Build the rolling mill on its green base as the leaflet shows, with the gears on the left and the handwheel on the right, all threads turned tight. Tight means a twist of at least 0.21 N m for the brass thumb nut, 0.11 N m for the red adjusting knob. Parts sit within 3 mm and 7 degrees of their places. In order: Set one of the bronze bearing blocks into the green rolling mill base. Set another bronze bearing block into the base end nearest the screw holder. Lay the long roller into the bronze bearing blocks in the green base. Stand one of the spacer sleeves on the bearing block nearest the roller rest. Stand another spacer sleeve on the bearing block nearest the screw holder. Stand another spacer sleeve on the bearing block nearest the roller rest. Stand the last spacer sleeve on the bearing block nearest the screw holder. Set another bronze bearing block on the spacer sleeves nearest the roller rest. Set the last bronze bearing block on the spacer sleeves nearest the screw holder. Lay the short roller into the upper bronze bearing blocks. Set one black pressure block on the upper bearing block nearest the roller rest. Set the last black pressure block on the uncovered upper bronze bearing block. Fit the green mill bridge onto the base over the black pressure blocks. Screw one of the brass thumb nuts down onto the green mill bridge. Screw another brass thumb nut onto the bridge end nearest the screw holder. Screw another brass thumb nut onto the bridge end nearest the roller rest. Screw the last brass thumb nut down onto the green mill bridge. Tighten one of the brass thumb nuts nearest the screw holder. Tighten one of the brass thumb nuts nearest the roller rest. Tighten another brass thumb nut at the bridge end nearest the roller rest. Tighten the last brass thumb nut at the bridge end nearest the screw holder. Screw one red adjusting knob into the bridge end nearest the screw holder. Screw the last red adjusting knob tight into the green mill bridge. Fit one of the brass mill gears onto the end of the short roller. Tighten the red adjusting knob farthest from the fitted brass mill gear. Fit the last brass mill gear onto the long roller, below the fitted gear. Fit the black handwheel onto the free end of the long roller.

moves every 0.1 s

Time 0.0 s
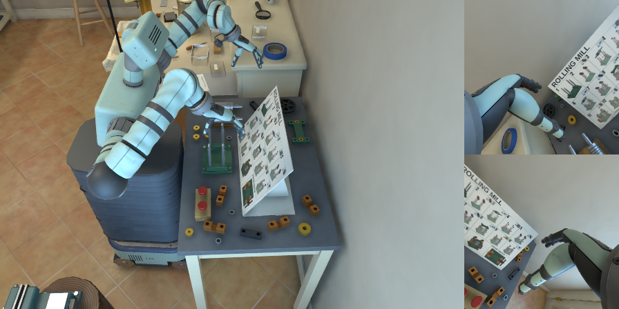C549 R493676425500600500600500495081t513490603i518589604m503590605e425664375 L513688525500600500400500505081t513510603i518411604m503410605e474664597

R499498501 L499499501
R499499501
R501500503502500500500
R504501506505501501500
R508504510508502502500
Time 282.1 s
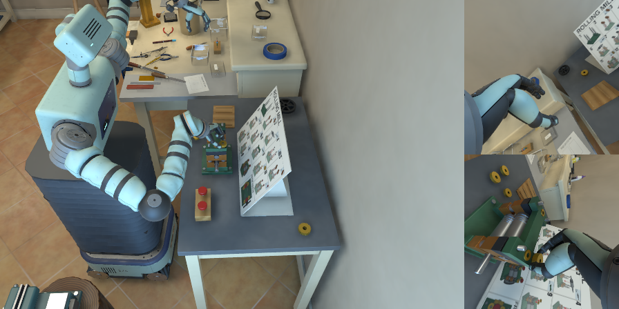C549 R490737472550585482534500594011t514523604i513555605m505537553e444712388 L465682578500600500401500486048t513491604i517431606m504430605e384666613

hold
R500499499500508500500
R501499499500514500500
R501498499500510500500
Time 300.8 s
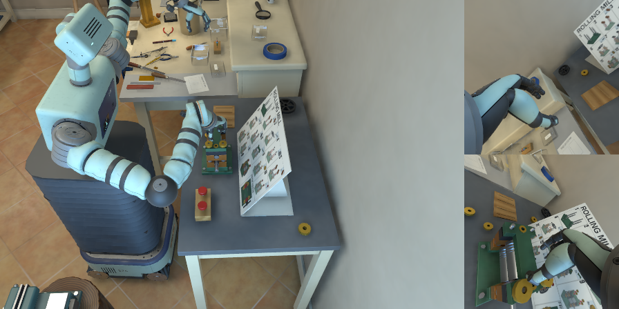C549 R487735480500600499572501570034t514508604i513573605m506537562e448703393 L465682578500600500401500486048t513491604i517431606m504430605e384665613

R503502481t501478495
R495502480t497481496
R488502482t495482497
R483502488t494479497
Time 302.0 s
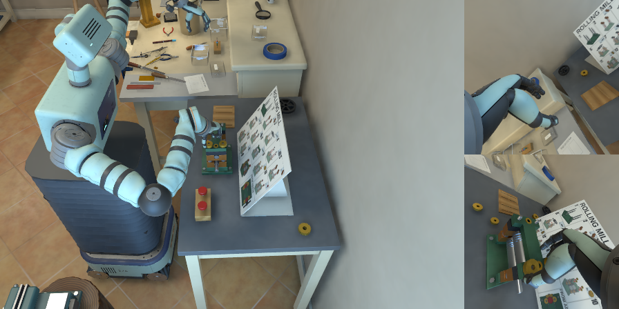C549 R481736474500600500572500569040t512502604i513573605m506537562e445704387 L465682577500600500401500486048t513491604i517431606m504430605e384665613

R498499504t500507501
R498499505t501508500
R499499506t502509500
R500498506t502510500
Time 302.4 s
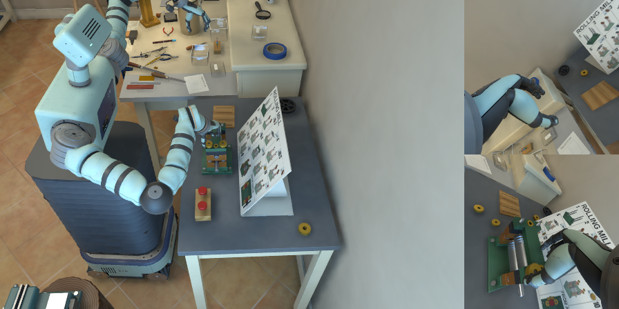C549 R481736476500600499572500570042t512501604i513573605m506537562e446704389 L465682577500600500401500486048t513491604i517431606m504430605e384665613

R500498506t502512500
R501498506t501513500
R503498505t499513500
R504498504t497512500
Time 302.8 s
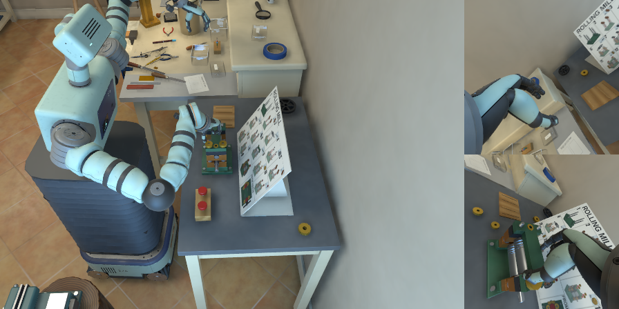C549 R481736479500600499572500569033t517509604i513573605m506537562e447704391 L465682578500600500401500486048t513491604i517431606m504430605e384665613

R505499503
R505499502t495504500
R504498500t494501500
R504498499t495498500
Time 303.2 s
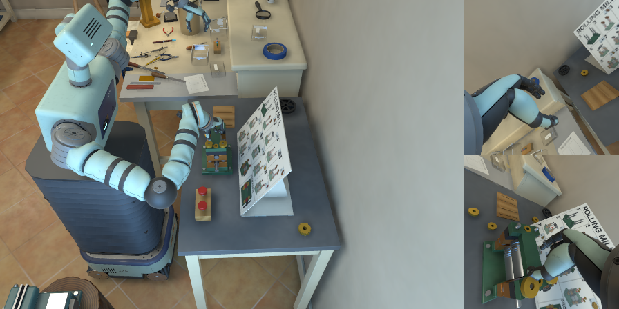C549 R484736480500600499572500569027t513515604i513573605m506537562e448704393 L465682578500600500401500486048t513491604i517431606m504430605e384665613

R505499499t496495500
R504499498t497494500
R504499497t498493500
R504499496t498492500
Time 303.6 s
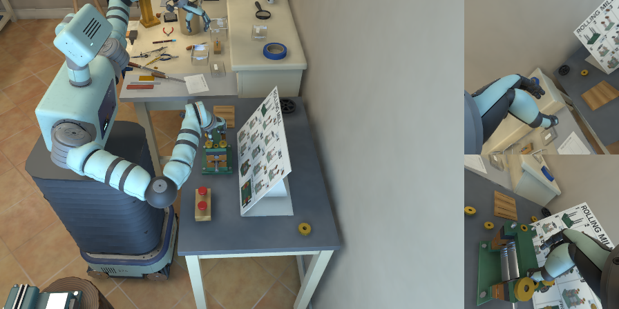C549 R486736480500600499572500569030t512512604i513573605m506537562e448704393 L465682578500600500401500486048t513491604i517431606m504430605e384665613

R503499494t498492500
R502499493t498491499
R502499493t498491499
R500499492t498489499
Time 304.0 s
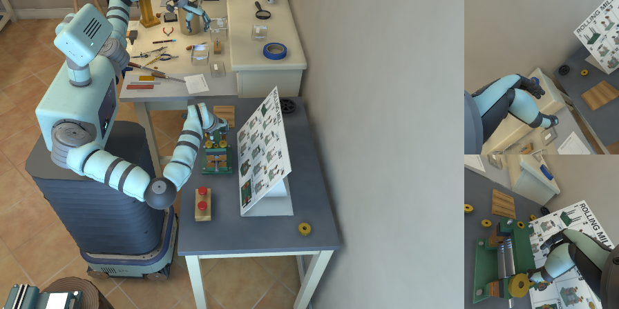C549 R488736478500600499572500569031t513511604i513573605m506537562e448704392 L465682578500600500401500486048t513491604i517431606m504430605e384665613

R499499492
R499498499t498487499
hold
R497498500t500488499
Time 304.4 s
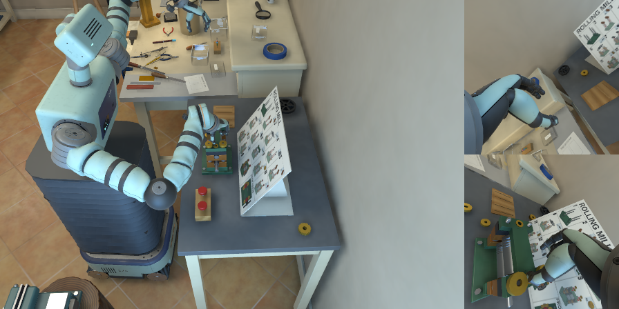C549 R488736478500600499572500569034t511508604i513573605m506537562e448704392 L465682578500600500401500486048t513491604i517431606m504430605e384665613

hold
Rt502490500
hold
Rt503493500i500498500
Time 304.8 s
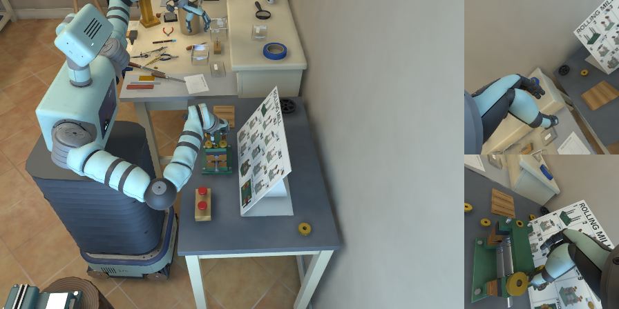C549 R488736478500600499572500570035t510508604i513573605m506537562e448704392 L465682578500600500401500486048t513491604i517431606m504430605e384665613

R499498496t503502500i500494500
R502498493t503507500
R498498487t502503500i500495500
R492499481t501504500i500496500
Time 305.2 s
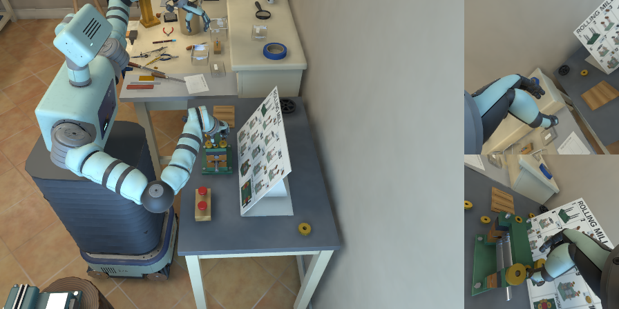C549 R488736474500600500572500570027t513512604i513566605m506537562e447704390 L465682578500600500401500486048t513491604i517431606m504430605e384665613

R485499482t500499500i500499500
R479499487500499500500t500505500i500495500
R480499494496488495500t501509499i501489499m500500497
R483499500492473490500t501511499i501487498
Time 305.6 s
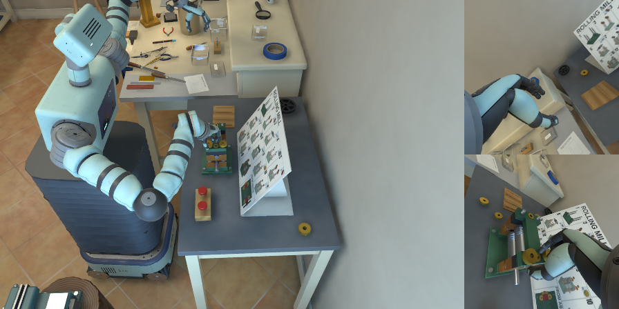C549 R481736469504600497566499575021t513516604i513562605m506537561e443704383 L465682578500600500401500486048t513491604i517431606m504430605e384665613

R485500504491465486500t500499500i500502500m500500501
R487500504492463484500t499495501
R489500501495463483500i499506501
R493501498498464483500i499502500
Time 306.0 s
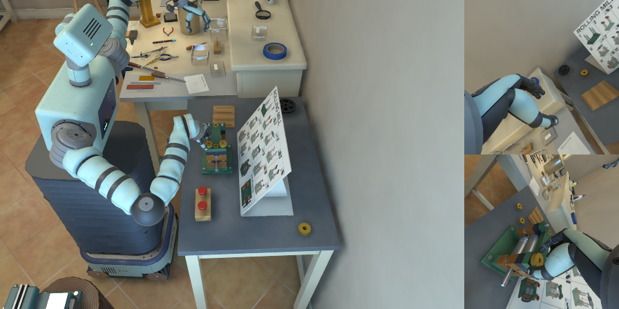C549 R476736471534594497510499600022t513516605i513564605m506537562e441706381 L465682578500600500401500486048t513491604i517431606m504430605e384665613

R496501497500464482500e487518490
R497501496502464482500i500499500e487519491
R498500497502476488500
R500499499501491495500
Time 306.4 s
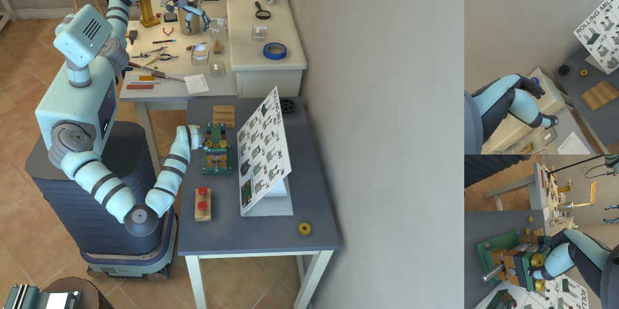C549 R476737471550585517469499595023t513515605i512564605m506537562e436713377 L465682577500600500401500486048t513491604i517431606m504430605e384666613

R500499500500498499500
hold
hold
hold
R501499499
